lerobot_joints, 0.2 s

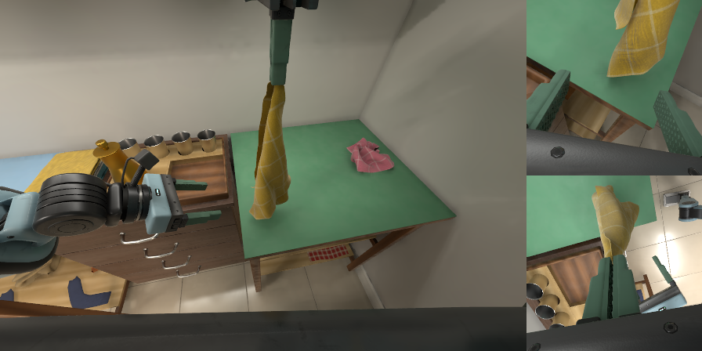R joints 160 10 -103 75 132 -98 145, 471 -27 414, -1 0 -100, -99 -12 1, 1. L joints 77 66 -58 140 67 -45 13, 416 122 169, 40 -71 -58, -87 -50 1, 81. Torso joints 407. Base. Camera 191 -1 509, 66 -1 -75, -2 -100 0
{"right_j1.pos": 159.5, "right_j2.pos": 10.4, "right_j3.pos": -102.9, "right_j4.pos": 74.5, "right_j5.pos": 132.0, "right_j6.pos": -98.0, "right_j7.pos": 145.2, "right_grip.pos": 1, "left_j1.pos": 77.3, "left_j2.pos": 65.8, "left_j3.pos": -57.9, "left_j4.pos": 140.4, "left_j5.pos": 66.5, "left_j6.pos": -44.5, "left_j7.pos": 12.7, "left_grip.pos": 74, "t1.pos": 406.7, "forward.pos": 0.0, "left.pos": 0.0, "turn_left.pos": 0.0}

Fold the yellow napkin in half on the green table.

{"right_j1.pos": 159.6, "right_j2.pos": 10.5, "right_j3.pos": -103.0, "right_j4.pos": 74.5, "right_j5.pos": 132.0, "right_j6.pos": -98.0, "right_j7.pos": 145.3, "right_grip.pos": 0, "left_j1.pos": 77.3, "left_j2.pos": 65.8, "left_j3.pos": -57.9, "left_j4.pos": 140.4, "left_j5.pos": 66.5, "left_j6.pos": -44.6, "left_j7.pos": 12.8, "left_grip.pos": 74, "t1.pos": 406.7, "forward.pos": 0.0, "left.pos": 0.0, "turn_left.pos": 0.0}
